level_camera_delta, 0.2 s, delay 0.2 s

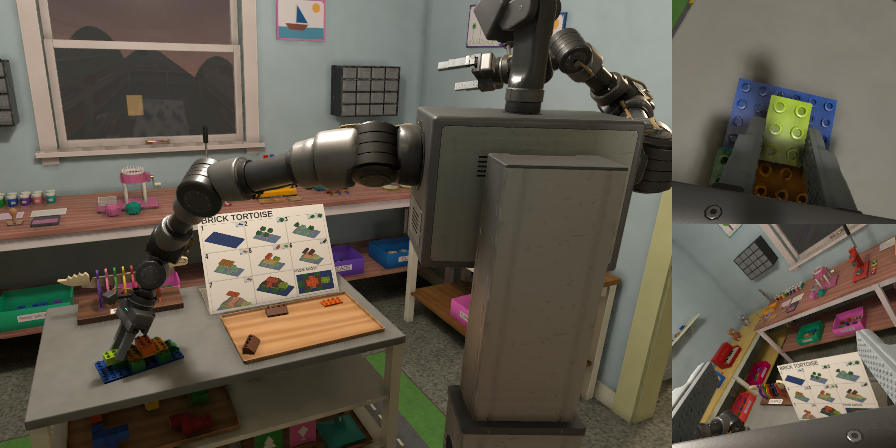R 301 43 1367, -82 16 54, 55 43 71, 110. L -514 691 1070, -39 87 -29, -61 0 80, 31. Base. Camera 738, 1 31 95, 100 -2 0

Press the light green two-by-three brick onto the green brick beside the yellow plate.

R494500501500500499500 L500501500500500500511 B500500500
